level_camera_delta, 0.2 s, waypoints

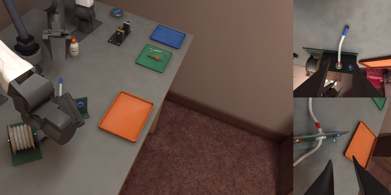R -128 661 540, 38 74 55, 73 -61 31, 39. L -207 699 789, 14 75 -65, 98 0 22, 45. Camera 802, 12 73 67, 99 -16 0

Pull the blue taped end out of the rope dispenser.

done
